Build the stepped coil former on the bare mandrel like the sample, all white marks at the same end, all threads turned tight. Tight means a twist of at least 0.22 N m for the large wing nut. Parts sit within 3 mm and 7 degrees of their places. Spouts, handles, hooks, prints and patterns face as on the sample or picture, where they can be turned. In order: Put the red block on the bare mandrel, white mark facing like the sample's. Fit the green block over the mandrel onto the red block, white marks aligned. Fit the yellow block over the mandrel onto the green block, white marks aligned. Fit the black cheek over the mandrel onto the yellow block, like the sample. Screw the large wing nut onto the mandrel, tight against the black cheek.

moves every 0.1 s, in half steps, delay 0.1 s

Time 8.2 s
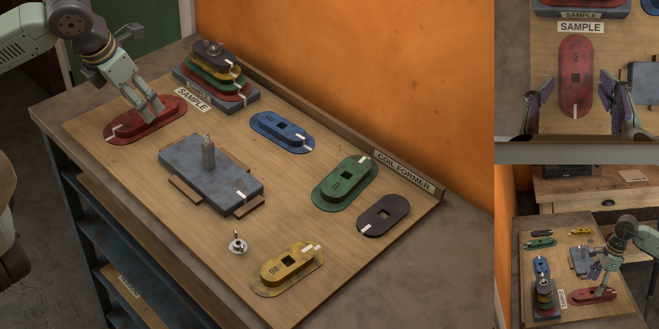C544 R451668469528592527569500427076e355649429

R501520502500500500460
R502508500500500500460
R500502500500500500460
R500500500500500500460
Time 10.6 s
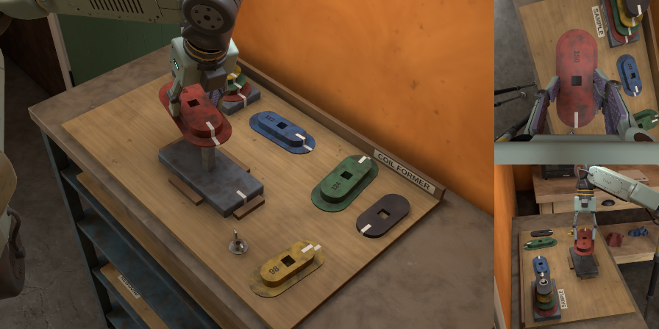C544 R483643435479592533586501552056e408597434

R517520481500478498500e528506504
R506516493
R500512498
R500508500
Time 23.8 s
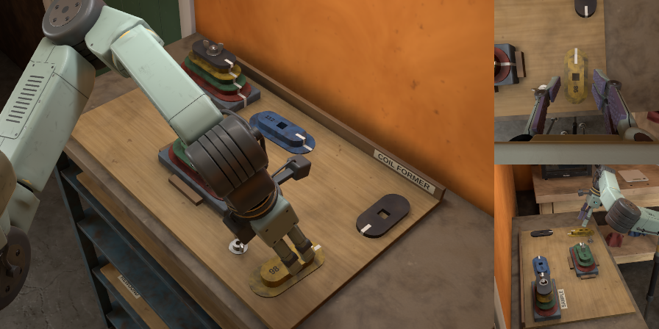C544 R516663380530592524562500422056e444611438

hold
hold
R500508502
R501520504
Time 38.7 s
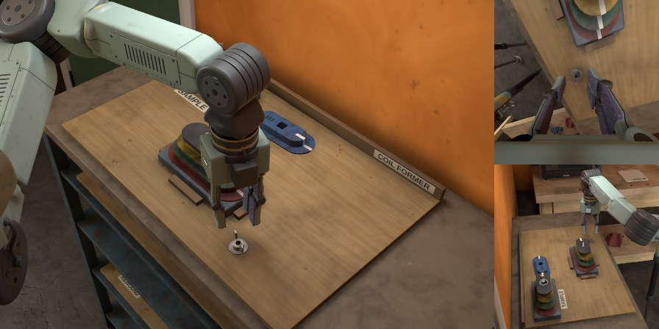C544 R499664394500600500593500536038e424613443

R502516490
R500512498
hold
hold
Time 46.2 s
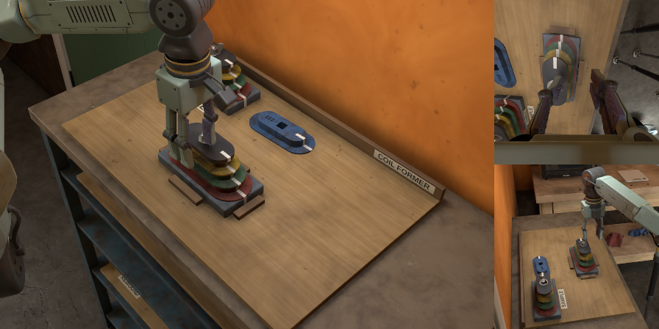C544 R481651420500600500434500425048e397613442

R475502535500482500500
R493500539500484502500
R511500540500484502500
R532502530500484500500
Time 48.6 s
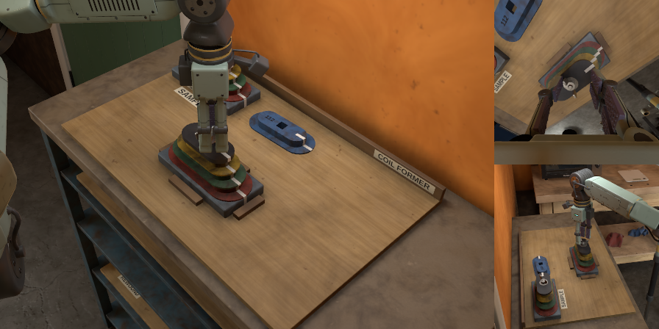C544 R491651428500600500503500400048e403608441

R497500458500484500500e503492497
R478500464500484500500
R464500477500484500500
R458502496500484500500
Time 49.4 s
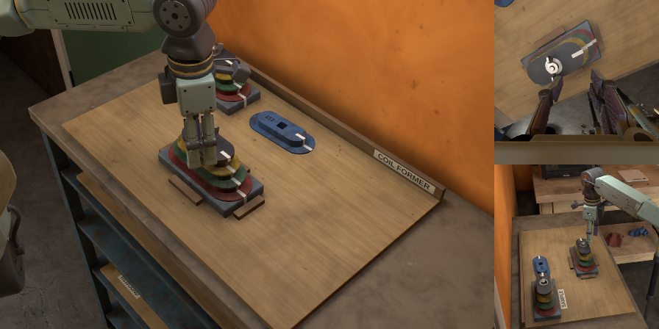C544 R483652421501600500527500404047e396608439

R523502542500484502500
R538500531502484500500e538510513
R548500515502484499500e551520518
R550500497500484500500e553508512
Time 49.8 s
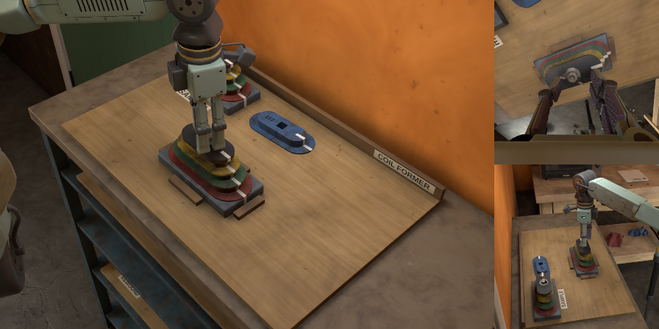C544 R487652430500600500539500408048e399609441

R543502481500484500500e543492502
R527500465500484498500e525488498
R510500457500484498500e516500502
R489500458500484500500e503514507
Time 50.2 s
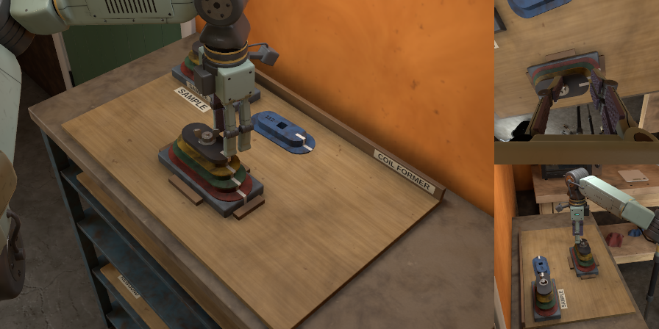C544 R496652427500600500551500414048e408609442

R473500467500484500500e485512505
R463500483500484500500
R459500499500482500500
R463500518498482500500
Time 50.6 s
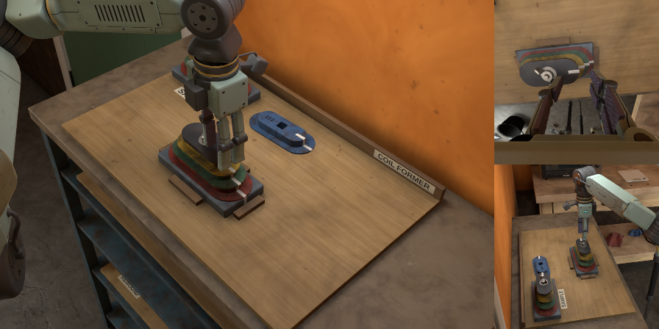C544 R490652420500600501562500421048e403610442

R473500535498484500500
R490502545500484502500
R507502549500484502500
R527500541500484500500
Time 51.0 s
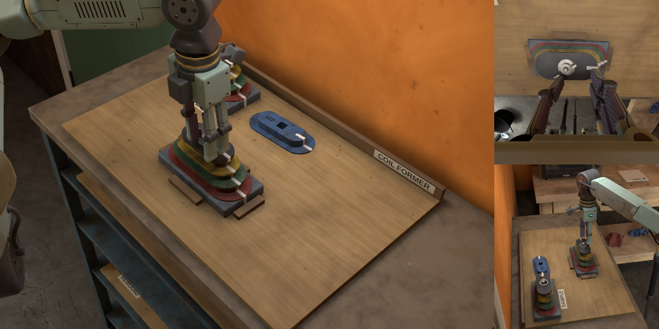C544 R486652426500600500570500429047e399611442

R539500534502484500500
R539500517502488500500
R530500505500490500500
R516500500500494498500
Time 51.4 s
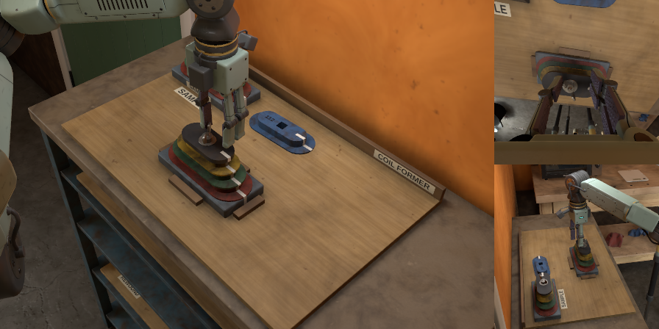C544 R492652433500600500578500437048e405609442

hold
hold
R486502499
R474504498500498500486
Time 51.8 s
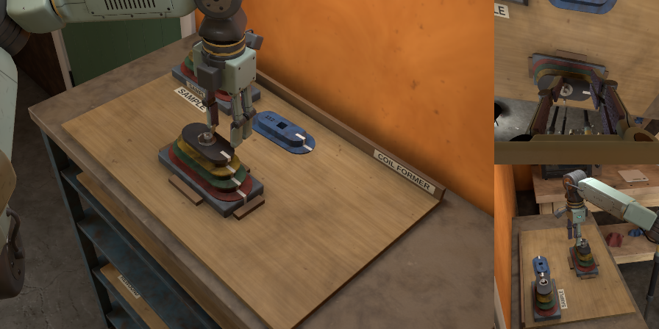C544 R495652433500600500580500439048e406609442

R466506496
R465512492500498500500
R475510492500498500500
R487504495500498500471
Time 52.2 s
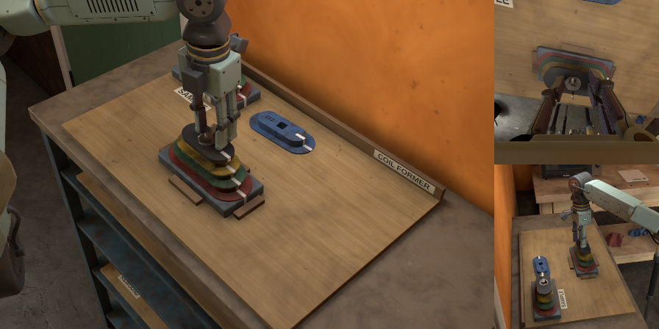C544 R488654432500600500580500440037e399610441

hold
hold
hold
hold
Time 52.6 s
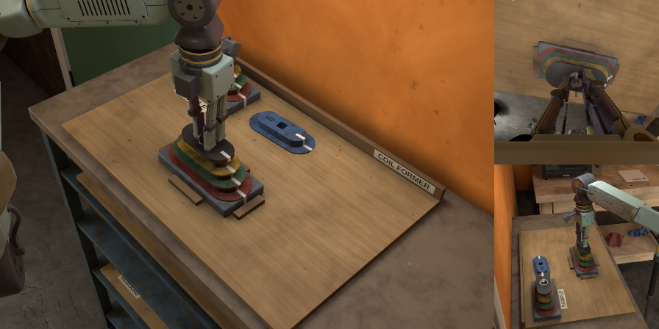C544 R486654431500600500581500441017e398610441

hold
hold
hold
R502500500500502500500
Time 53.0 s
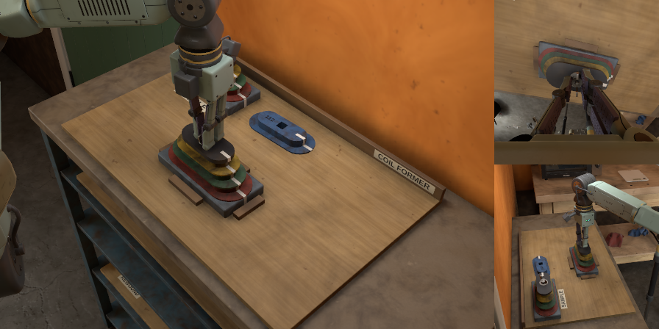C544 R486654431500600500581500441016e398610441

R502500500500508500500
R502500500500520500500
R502500500500538500500
R502500500500556500500
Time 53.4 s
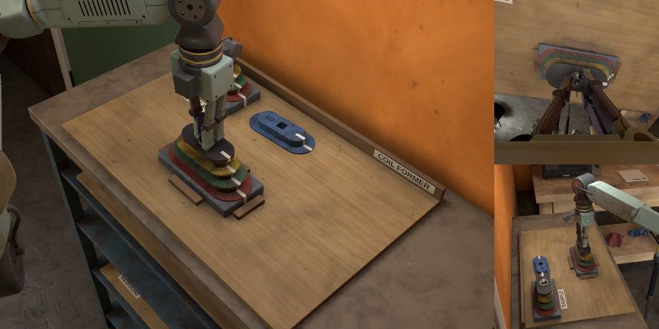C544 R486654431500600500577500436016e398611441

R502500499500572500500
R502500499500584500500e516544520
R500500498500588500500e508524510
R500500498500588500500e501508502
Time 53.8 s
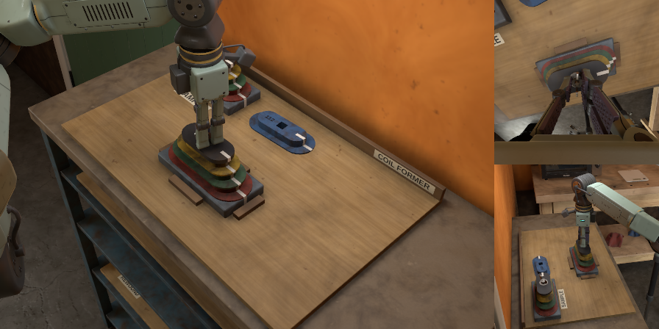C544 R486654432500600500535500406016e400618445

R500500498500588500500e497494497
R500500498500588500500e500500500
R500500498500582500500e503510505
R500500498500568500500e499494498
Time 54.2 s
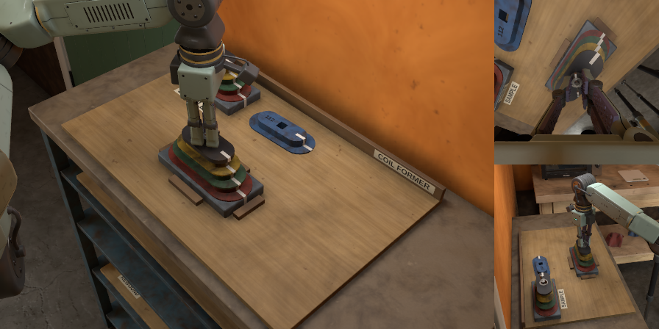C544 R486654432500600500472500404016e400618445

R500500500500548500500
R500500500498532500500
hold
hold
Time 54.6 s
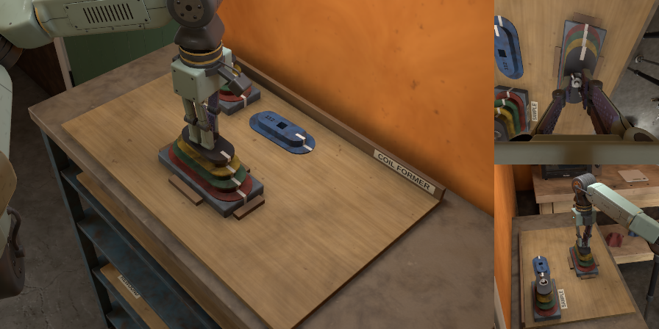C544 R486654431501600501439501420016e400618445

R500500500500504502500
hold
R500500500500504502528
hold
R500500500498502500500
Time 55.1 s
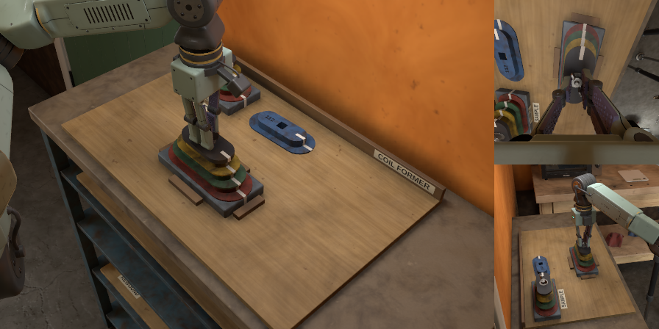C544 R486654431500600500438501422017e400619445

hold
hold
hold
R500498500
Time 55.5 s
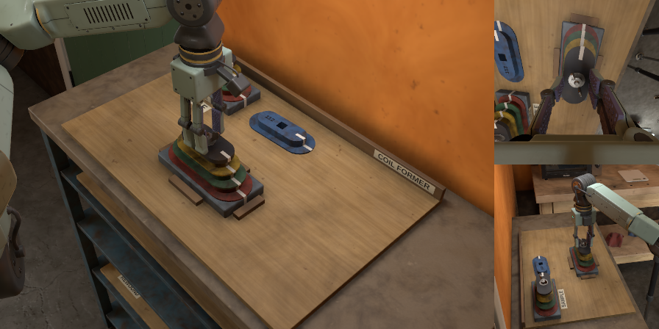C544 R486654431501600500437500422044e400619445

R500490500
R498478500
R497460497502500500500
R494448492505500497500
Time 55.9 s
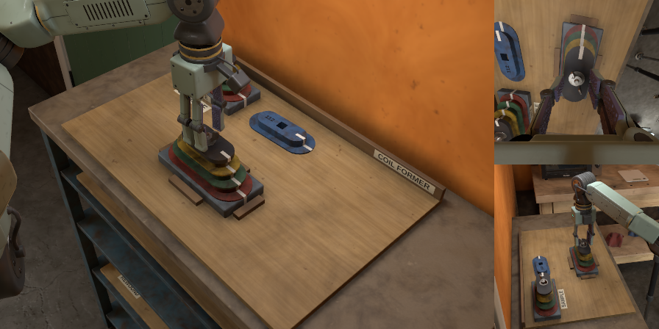C544 R486652431501600500437500422044e401618445

R482444479513500487500
R464450467524500477500
R457462457529500472500
R457474457527500471500
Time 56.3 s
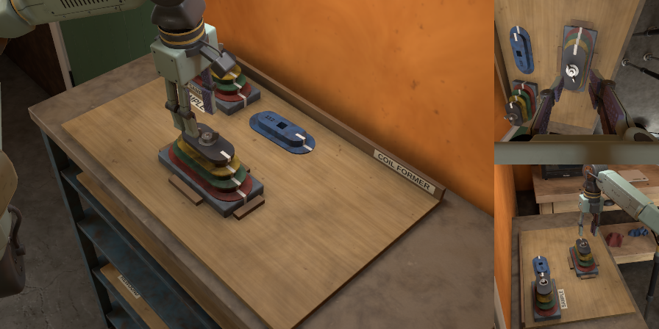C544 R482641427510599510438514423044e394613441

R468486468520500478500
R478492479513500487500
R490498491505500495500
R499500498500500498500
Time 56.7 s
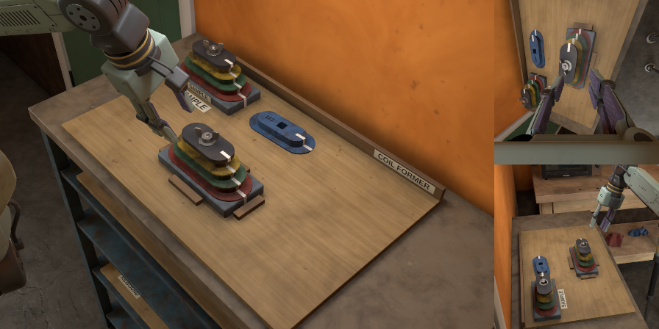C544 R475637420526593526442537427044e381613437

hold
hold
hold
hold
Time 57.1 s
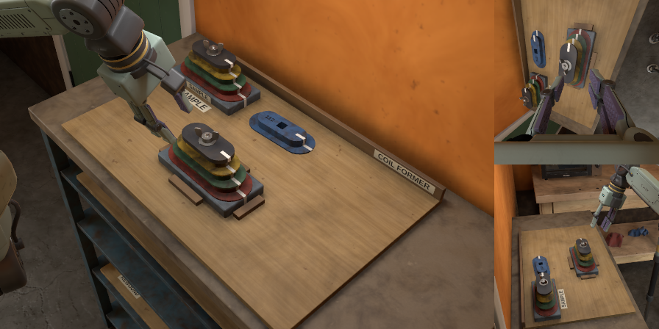C544 R474637420527593527442538427044e381614437

hold
hold
hold
hold
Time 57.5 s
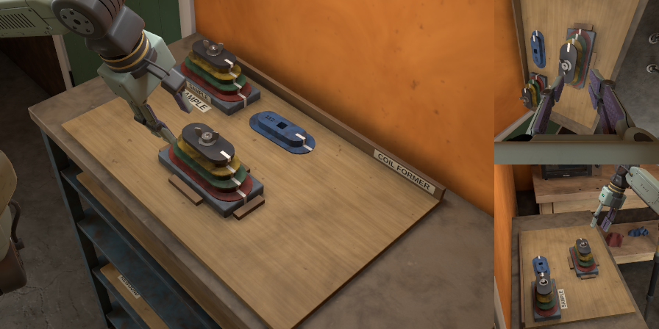C544 R474637420527593526442537427044e381614437

hold
hold
hold
hold
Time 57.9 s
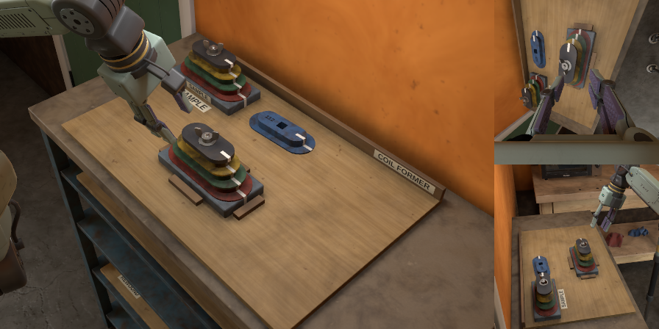C544 R474637420527593526442537427044e381614437

done
